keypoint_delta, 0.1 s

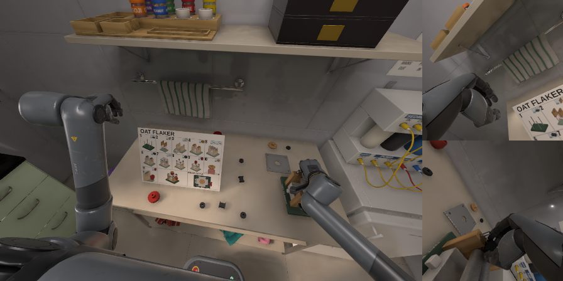R 430 589 345, 43 88 19, 7 -24 97, 23, tips 16 28 123, 25 67 125, 6 66 124, -13 42 57. L -345 332 430, -5 94 34, 9 34 -94, 14, tips 16 -31 123, 25 -62 124, 6 -62 124, -13 -40 66. Base. Camera 736, 0 73 68, 100 0 0

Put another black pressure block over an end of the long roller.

R497499501495499515493506486t505534486i498481494m500482492r500499500 L500500500500502496499499504t500501500i500500500m500500500r500500500 B500500500
